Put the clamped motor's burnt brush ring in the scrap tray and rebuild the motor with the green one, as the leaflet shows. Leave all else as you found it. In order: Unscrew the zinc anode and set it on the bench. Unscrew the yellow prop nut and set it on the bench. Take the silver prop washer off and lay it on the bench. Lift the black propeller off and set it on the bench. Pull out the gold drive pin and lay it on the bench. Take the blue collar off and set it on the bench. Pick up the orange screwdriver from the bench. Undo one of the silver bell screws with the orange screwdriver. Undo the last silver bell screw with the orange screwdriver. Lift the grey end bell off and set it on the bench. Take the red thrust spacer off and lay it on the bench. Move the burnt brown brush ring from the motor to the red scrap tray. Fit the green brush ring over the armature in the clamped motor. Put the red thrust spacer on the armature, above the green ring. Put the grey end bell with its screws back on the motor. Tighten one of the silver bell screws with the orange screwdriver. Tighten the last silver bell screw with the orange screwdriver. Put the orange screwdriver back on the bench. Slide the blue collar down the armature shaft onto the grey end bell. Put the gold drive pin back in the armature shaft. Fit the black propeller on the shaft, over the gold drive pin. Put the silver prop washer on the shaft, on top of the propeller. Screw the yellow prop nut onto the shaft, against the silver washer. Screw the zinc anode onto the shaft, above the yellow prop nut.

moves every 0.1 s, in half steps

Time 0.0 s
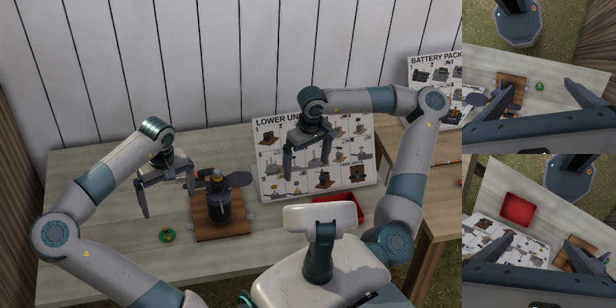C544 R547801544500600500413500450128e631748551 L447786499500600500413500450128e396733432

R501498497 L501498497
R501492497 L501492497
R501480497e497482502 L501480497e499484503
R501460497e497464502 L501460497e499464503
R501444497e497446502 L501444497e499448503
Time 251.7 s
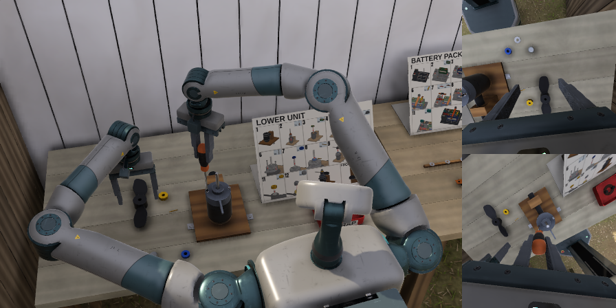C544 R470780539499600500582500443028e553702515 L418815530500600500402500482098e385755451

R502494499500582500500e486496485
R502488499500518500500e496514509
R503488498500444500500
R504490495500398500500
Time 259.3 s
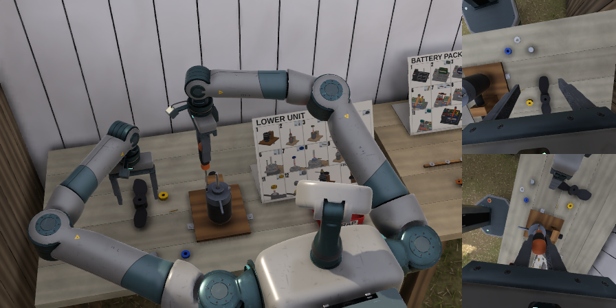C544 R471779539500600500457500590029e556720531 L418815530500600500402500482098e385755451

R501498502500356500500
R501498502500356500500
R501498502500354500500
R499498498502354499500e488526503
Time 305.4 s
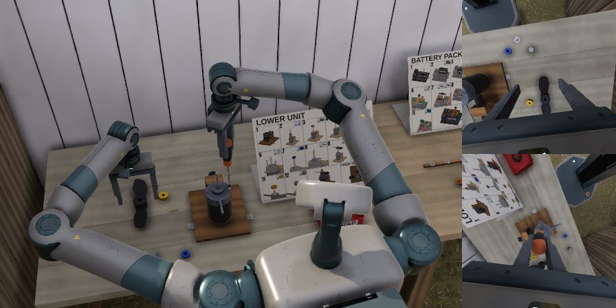C544 R487779543500600500458500409028e570733542 L418815530500600500402500482098e385755451

hold
R502506499500492500500
R501514497500486500500
R501514497500486500500
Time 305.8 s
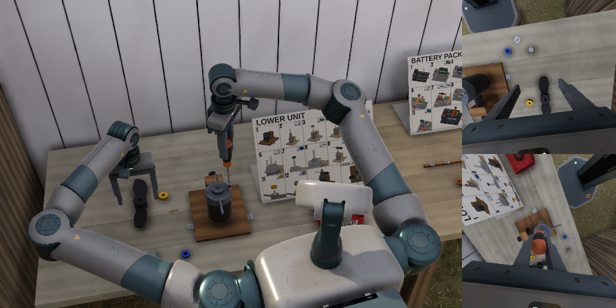C544 R487780542500600500462500407029e570734542 L418815530500600500402500482098e385755451

hold
hold
hold
hold
R503504501500546500500e506482494
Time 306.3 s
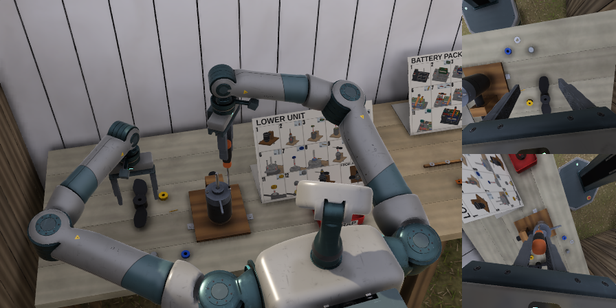C544 R487780542500600500464500407028e569734542 L418815530500600500402500482098e385755451

R506504498501592502500e511462488
R507504500501630502500
R507504500501642502500e509464487
R507504503498646501500
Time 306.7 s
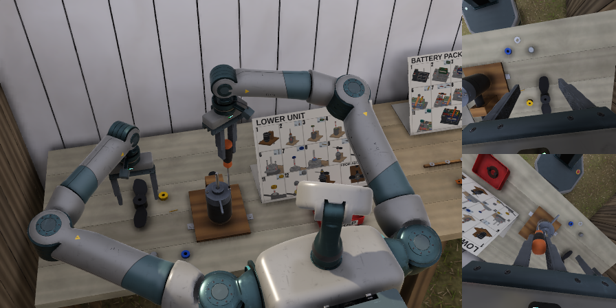C544 R487780543500600501418500443028e572728541 L418815529500600500402500482098e385755451

R508504502498646501500
R506504498500646500500e503468486
R506504498500646500500
R507504496500646500500
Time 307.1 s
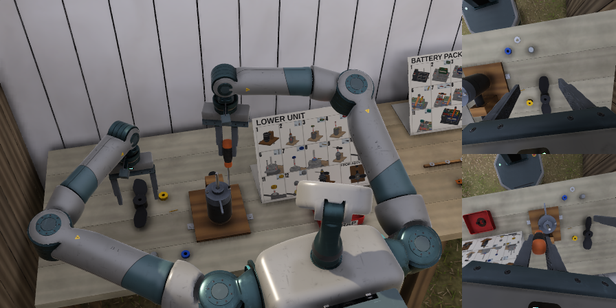C544 R488780543500600500403500522028e573722538 L418815530500600500402500482098e385755451

R505504497500646500500e501464480
R505504497500642500500e500474486
R504504495500638500500
R504504495500638500500
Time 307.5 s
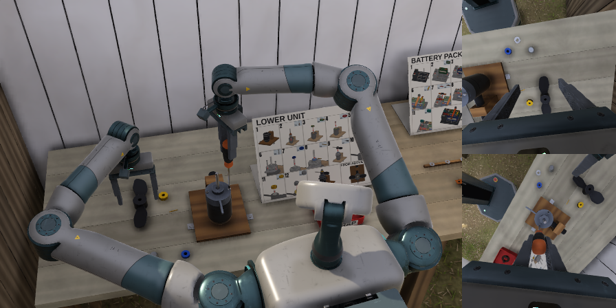C544 R488780543500600500442500581028e574716536 L418815529500600500402500482098e385755451

R504504495500640500500
R504504495500644500500e494462473
R501504494500646500500
R501504494500646500500
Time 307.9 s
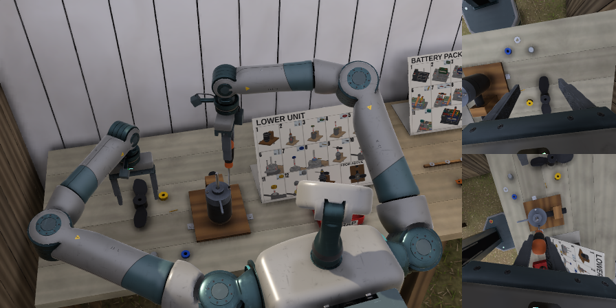C544 R489780542500600500518500598028e574710531 L418815530500600500402500482098e385755451

R501504494500646500500
R500504496500646500500
R500504496500646500500e477456457
R497504495502646499500
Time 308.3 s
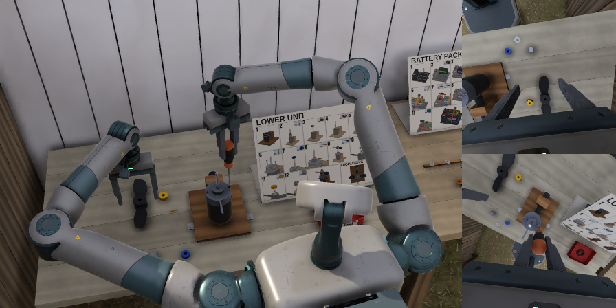C544 R488780541500600500590501543028e572703526 L418815530500600500402500482098e385755451

R497502495502642499500
R500496496502596499500
R503490501500532500500
R506486498500458500500
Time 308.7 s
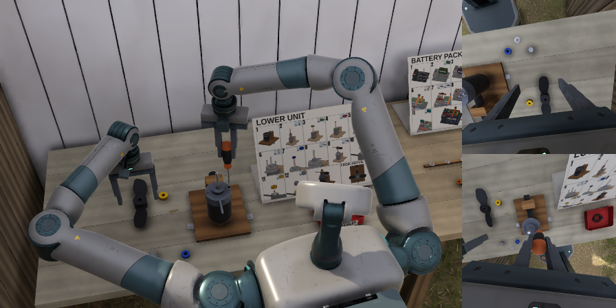C544 R487780541500600501599500485028e569697519 L417815529500600500402500482098e385755451

R509488499500404500500
R509492499500374500500
R507498500500360500500e512548545
R504498500500358500500
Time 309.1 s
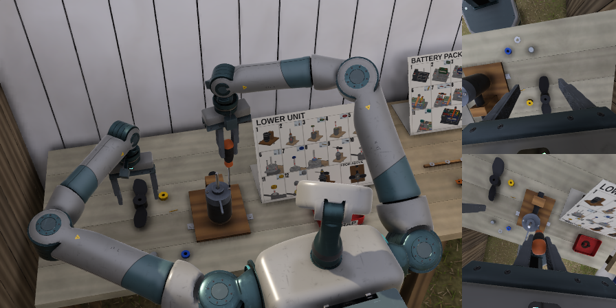C544 R488779541500600500589500546028e572702525 L418815530500600500402500482098e385755451

R506498501500356500500
R506498501500356500500
R507498503500356500500e502550537
R506498501500360500500
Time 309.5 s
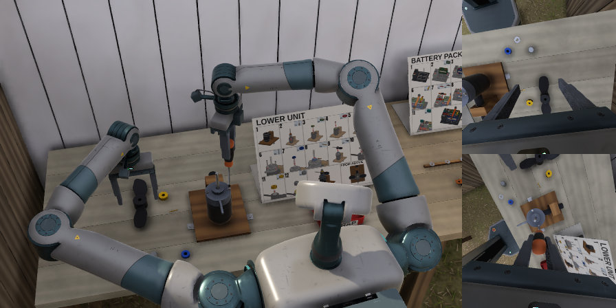C544 R489779542500600501536499593028e574710531 L417815530500600500402500482098e385755451

R504498502500364500500e495540525
R501498502500364500500e493532519
R499498503499362498500
R499498503500358500500
